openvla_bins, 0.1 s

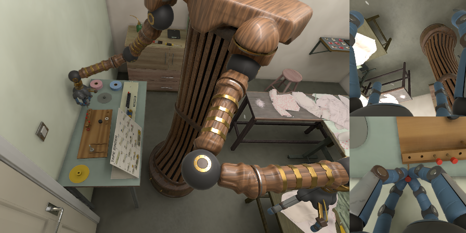R -718 -108 1533, -10 60 79, -69 53 -49, 7, tips 0 -13 178, 14 0 178, 0 14 178, -13 0 179. L 460 321 742, -10 60 79, -90 28 -32, 195, tips 0 110 179, 110 0 179, 0 -110 179, -110 0 179. Base. Camera 1339, 10 -60 -79

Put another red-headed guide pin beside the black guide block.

141 119 129 128 128 128 0 128 128 128 128 128 128 128 128 128 128 128 128 128 128 128 128 128 128 255 128 128 128 128 128 128 128 128 128 128 128 128 128 128 128
